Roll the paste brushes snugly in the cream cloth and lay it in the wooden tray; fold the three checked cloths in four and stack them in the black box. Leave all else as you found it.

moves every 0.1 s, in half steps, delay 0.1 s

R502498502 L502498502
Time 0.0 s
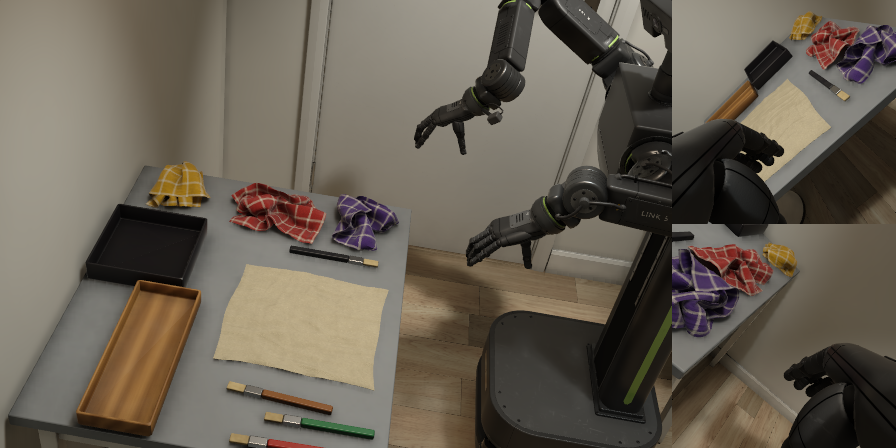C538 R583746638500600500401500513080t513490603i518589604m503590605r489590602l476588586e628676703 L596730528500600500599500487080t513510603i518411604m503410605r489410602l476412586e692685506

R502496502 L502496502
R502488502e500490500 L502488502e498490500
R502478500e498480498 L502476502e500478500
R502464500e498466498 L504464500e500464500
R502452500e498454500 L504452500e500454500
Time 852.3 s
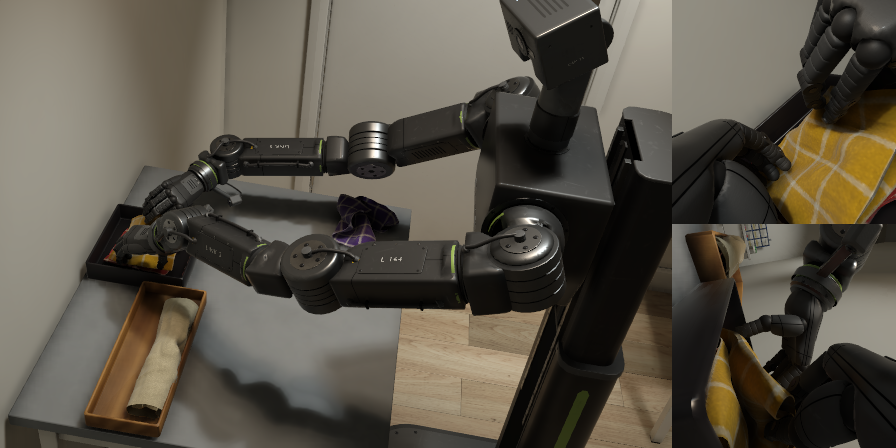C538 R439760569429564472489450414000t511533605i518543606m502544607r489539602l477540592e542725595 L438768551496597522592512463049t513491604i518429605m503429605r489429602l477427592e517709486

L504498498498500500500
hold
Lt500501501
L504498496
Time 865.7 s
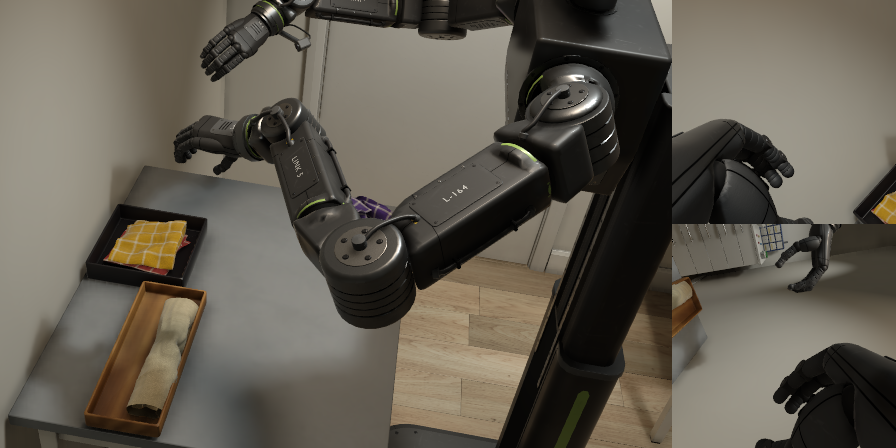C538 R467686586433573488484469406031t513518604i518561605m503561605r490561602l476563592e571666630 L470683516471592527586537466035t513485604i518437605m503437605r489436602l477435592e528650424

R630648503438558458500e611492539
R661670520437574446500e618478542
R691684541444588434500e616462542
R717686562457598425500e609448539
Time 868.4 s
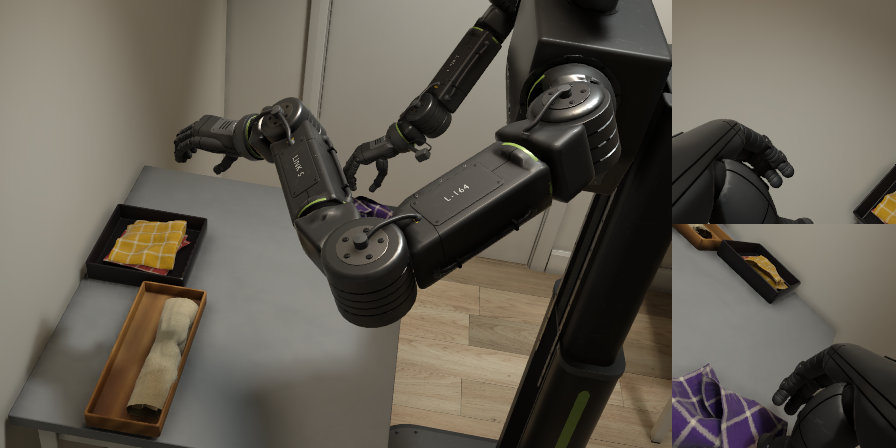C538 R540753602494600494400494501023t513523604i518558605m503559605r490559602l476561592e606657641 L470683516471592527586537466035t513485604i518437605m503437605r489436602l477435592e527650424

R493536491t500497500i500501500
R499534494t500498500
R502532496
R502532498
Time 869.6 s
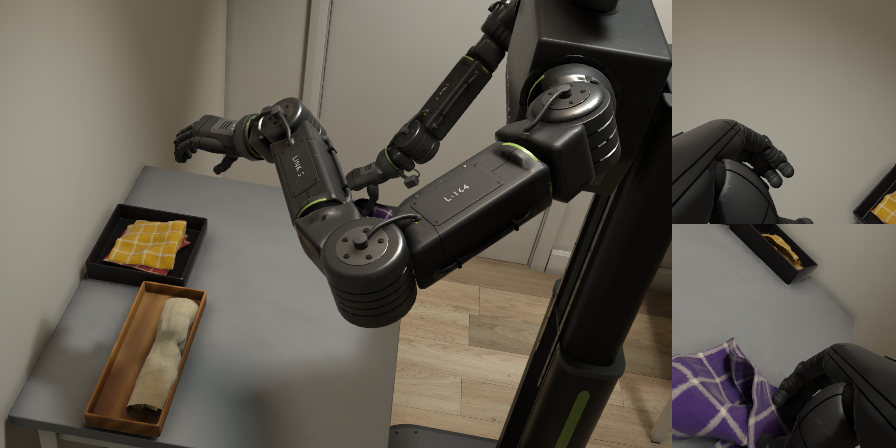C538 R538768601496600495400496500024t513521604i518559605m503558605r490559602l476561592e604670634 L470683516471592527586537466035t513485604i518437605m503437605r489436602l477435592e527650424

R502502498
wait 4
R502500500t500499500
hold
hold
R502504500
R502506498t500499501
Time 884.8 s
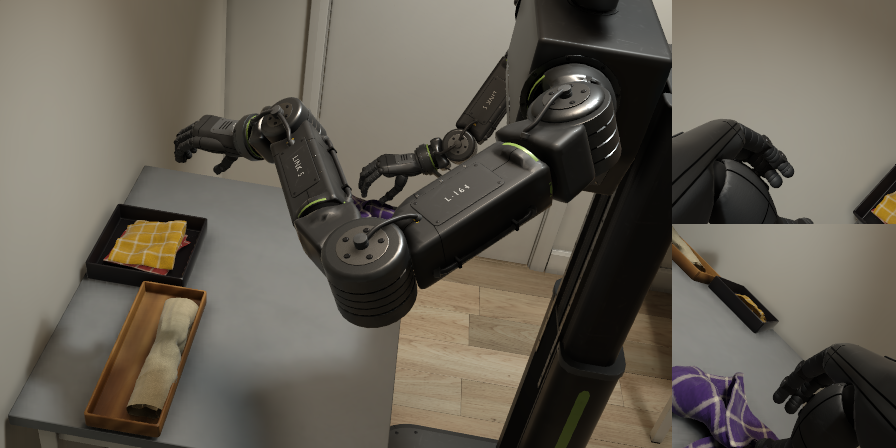C538 R547756602459591497409459494033t513517604i518562606m503563605r489563602l477565592e620666634 L470683516471592527586537466035t513485604i518437605m503437605r489436602l477435592e527650424

hold
R502500498500500502500
hold
hold
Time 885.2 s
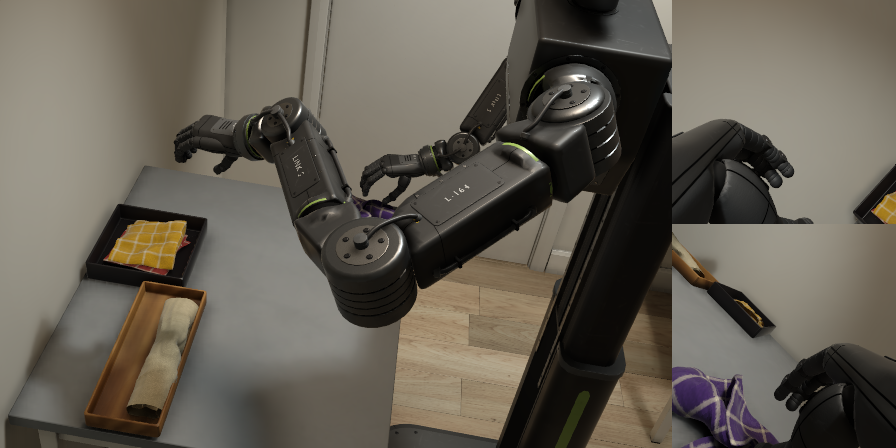C538 R548756602456590497410456493036t513515604i518564606m503564605r489565602l477566592e621667633 L470683516471592527586537466035t513485604i518437605m503437605r489436602l477435592e527650424

hold
R498506496500502504500i500499500r500499500l500499500
R495516493499504510500t500501500m500499500
R493522491501506512500
R491526489501506514500i500499500r500499500
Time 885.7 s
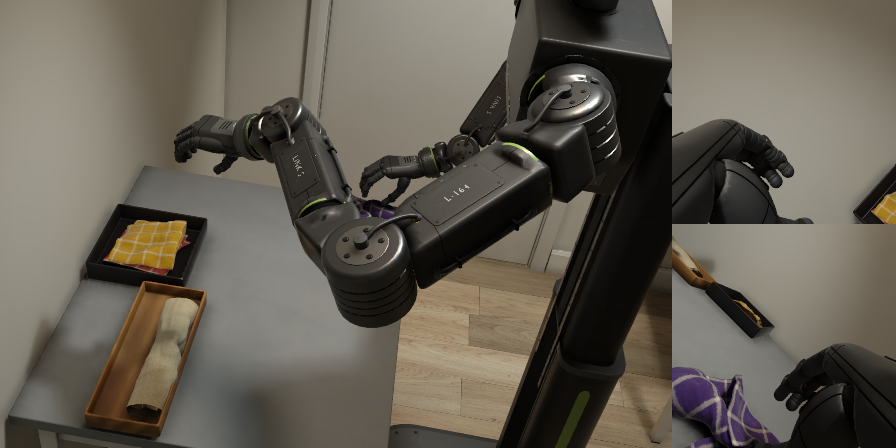C538 R547757601455589497411455494036t513515604i518564606m503564605r489564602l477566592e621668632 L470683516471592527586537466035t513485604i518437605m503437605r489436602l477435592e527650424

R491526489501506514500m500499500l500499500
R491526487499506514500
R493524489499506514500
R495520493499504512500
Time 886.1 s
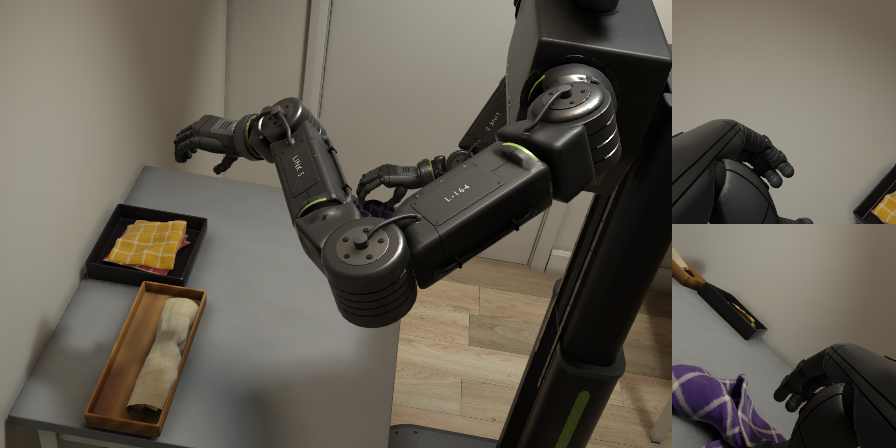C538 R545761600448585498415448497034t513516604i518563606m503563605r490563602l477565592e621675627 L470683516471592527586537466035t513485604i518437605m503437605r489436602l477435592e527650424

R496518496501504510500
R496514498501502510500
R496510498
R494506499
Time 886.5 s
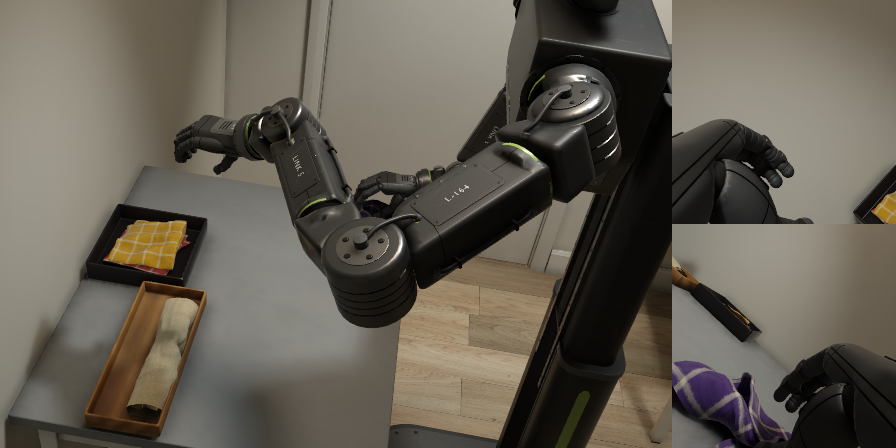C538 R544764599443582499418443499034t513516604i518563606m503562605r490563602l477565592e620679623 L470683516471592527586537466035t513485604i518437605m503437605r489436602l477435592e527650424

R492502499
R490500501
R490498501
R488498501
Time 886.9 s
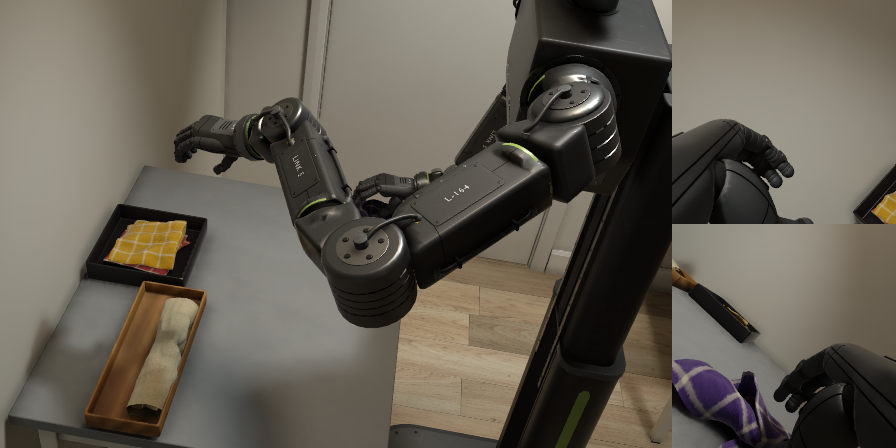C538 R543765599441581499419441499034t513516604i518563606m503562605r490563602l477565592e619680622 L470683516471592527586537466035t513485604i518437605m503437605r489436602l477435592e527650424

R490498499
R490496499
R490494501
R490492501
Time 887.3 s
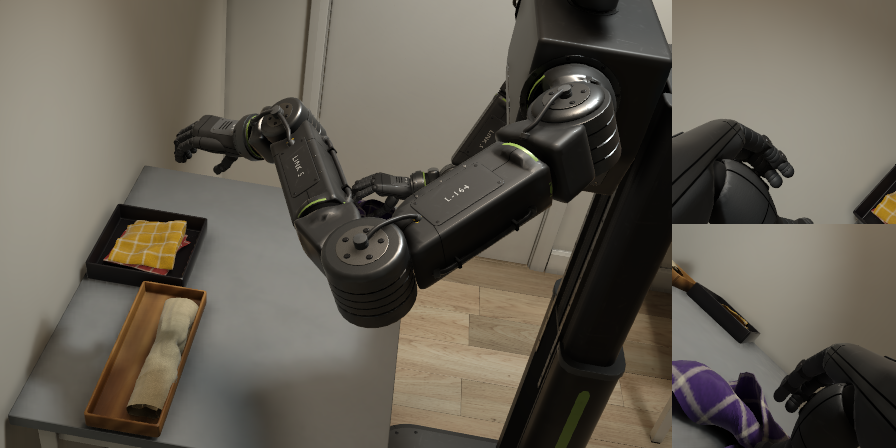C538 R541765599441581500419441499034t513516604i518563606m503562605r490563602l477565592e618681622 L470683516471592527586537466035t513485604i518437605m503437605r489436602l477435592e527650424

hold
hold
hold
hold
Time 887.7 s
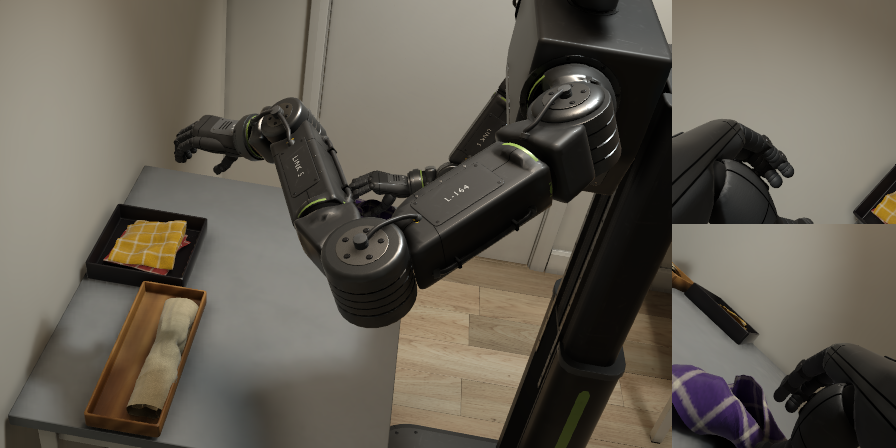C538 R539764599441581500419441499034t513516604i518563606m503562605r490563602l477565592e618680623 L470683516471592527586537466035t513485604i518437605m503437605r489436602l477435592e527650424

R498502500499502488500
R496504500500502476500
R494504499500500464500
R494502497500500460500
R494502497500498460500
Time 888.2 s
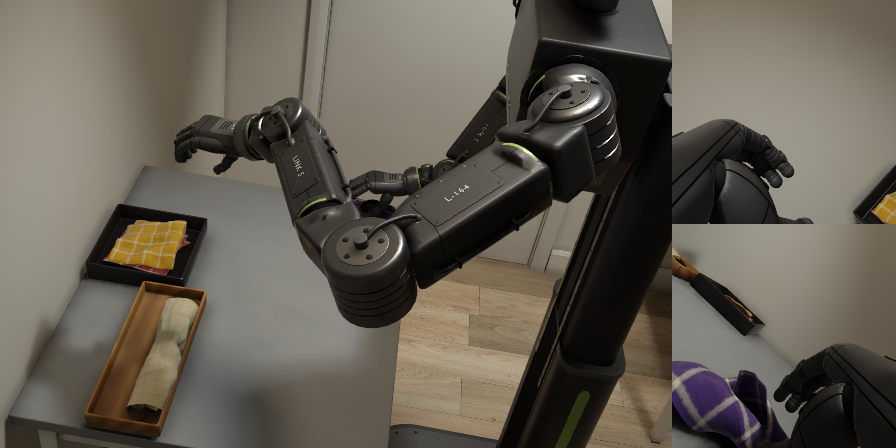C538 R539765600447585500415447500034t513516604i518563606m503562605r490563602l477565592e618679624 L470683516471592527586537466035t513485604i518437605m503437605r489436602l477435592e527650424

R492502495500498460500
R490502495500498460500
R490502495500498462500t500502500i500498500m500498500r500498500l500499500
R496502496499500472500t500507499i500496499m500498499r500493500l500494500
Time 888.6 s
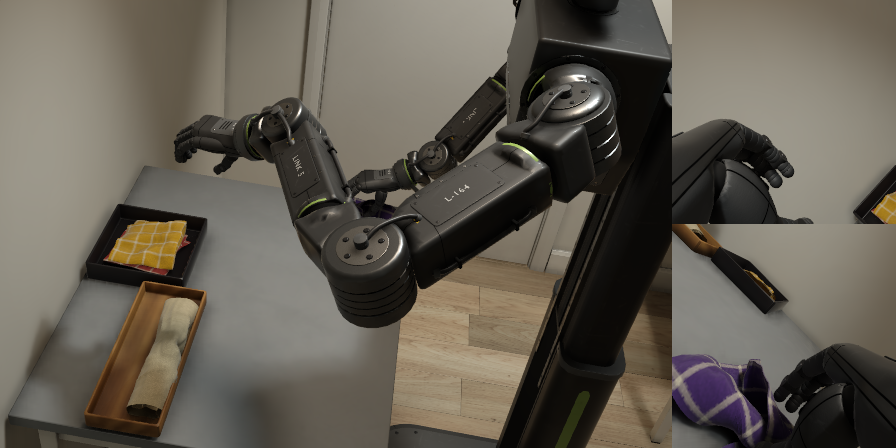C538 R538766600470595500405470499034t513516604i518563606m503562605r490563602l477565592e617677627 L470683516471592527586537466035t513485604i518437605m503437605r489436602l477435592e527650424

R502502498t501515497i500491498m500496499l500493500
R506502499499500492500t502521494i500489497m500494498r500495500
Ri500491498m500494499r500497500l500496500
R506500499t501510497i499493499m500495499r500496500l500496500
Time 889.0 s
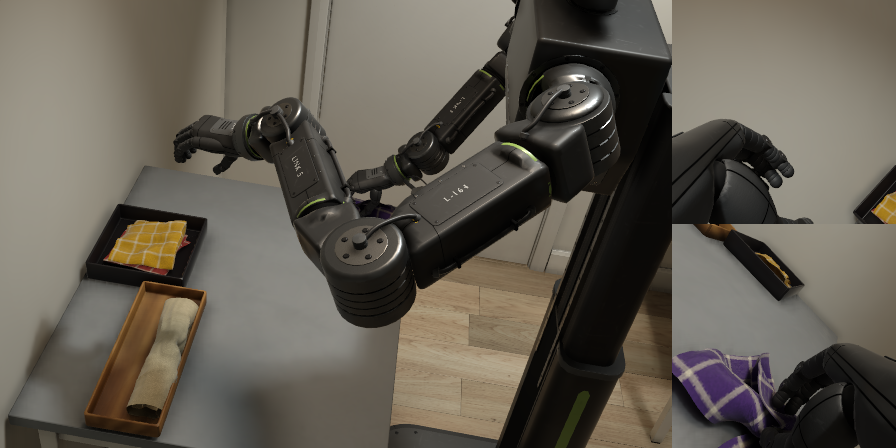C538 R538767599482598500402482499014t514530602i518554604m503558604r490556602l477558592e613675629 L470683516471592527586537466035t513485604i518437605m503437605r489436602l477435592e527650424

Rt500505499m500496500r500496500l500496500
R506500501t500504500i500495500m500496500r500496500l500496499
Rt500505499i500495499m500496500r500496500l500496499
R506500499t500506498i500493498m500496499r500496500l500496500
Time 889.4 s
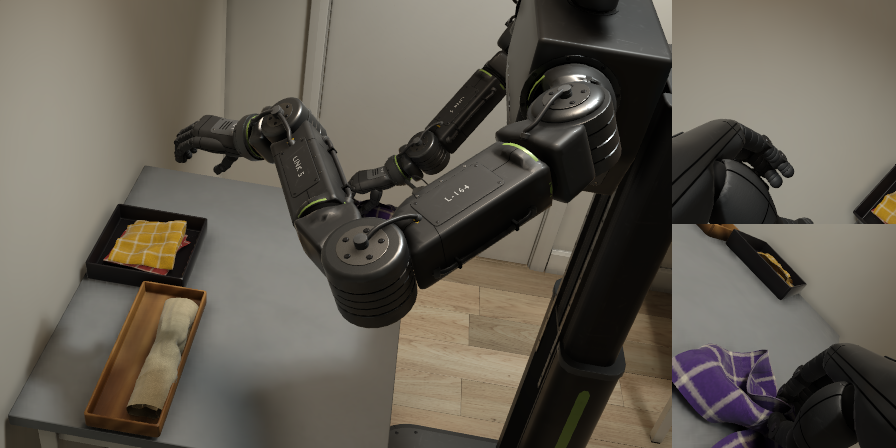C538 R539767599483598500402483499001t514537600i517550604m503552604r490552602l476553592e613675630 L470683516471592527586537466035t513485604i518437605m503437605r489436602l477435592e527650424

R506498499t500505499m500497500r500496500l500497500
Rt500501500i500495499l501497500
Rt499498501i500497500m500500501
Rt499497502r500498500l500498500
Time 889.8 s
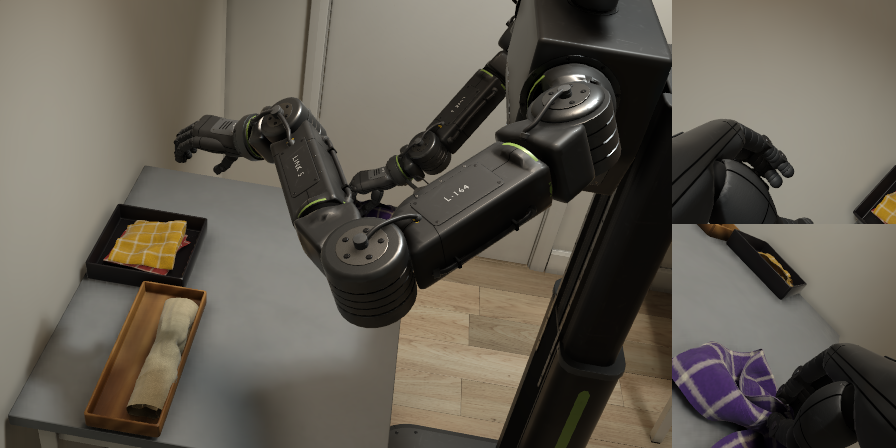C538 R539767599483598500402483499000t514537601i517549604m503549604r489547602l477549592e613674630 L470683516471592527586537466035t513485604i518437605m503437605r489436602l477435592e527650424

R502500500
Rt500498501i500499500m500499500r500498500l500498500
R504500500t500503499i500497500m500497500
Rt500505498i500497499
R504498498t501511496i500494498m500496499r500499500l500499500
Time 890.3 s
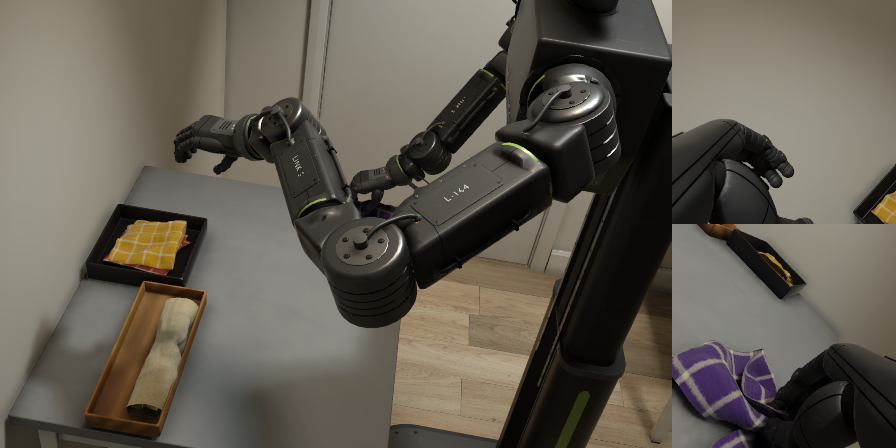C538 R539767599483598500402483499001t513534603i517547605m503548605r489545603l477546592e613674630 L470683516471592527586537466035t513485604i518437605m503437605r489436602l477435592e527650424

R504498498t502514494i499492497m501496498r500498500l500499500
hold
Rt502514494i499490497m500496499l500499500
R504498500t502514494i500490496m500497499
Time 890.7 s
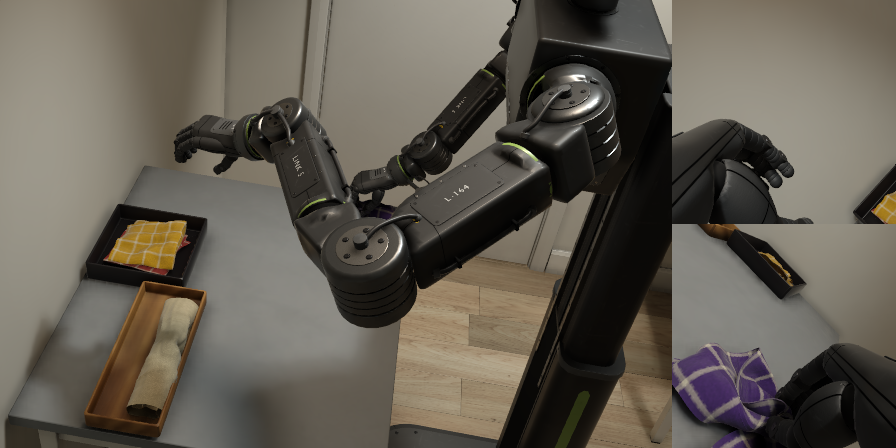C538 R540767599483598500402483499000t513536602i517547605m504545604r489543603l477545592e614674630 L470683516471592527586537466035t513485604i518437605m503437605r489436602l477435592e527650424

Rt502515494r500499500l500499500
Ri500489496m500497499l500498500
Rt502515493
R502500498r500499500
Rt502515493i499488495
hold
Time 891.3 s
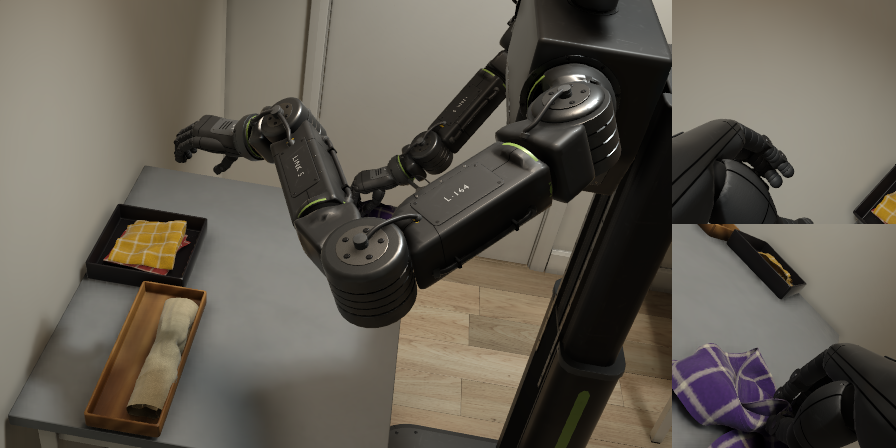C538 R540767599483598500402483499000t513536603i518547605m503544604r489542603l477543592e614674630 L470683516471592527586537466035t513485604i518437605m503437605r489436602l477435592e527650424

Rm501497499
hold
R502496500 L504500496t500501500i500499500m500499500l500499500
R500484498r500499500 L515514489500502500500
R498468498498498500500 L526528480500504498500t500501500i500499500m500498500r500499500
R494456495 L537540474500506498500i500499500m500499500
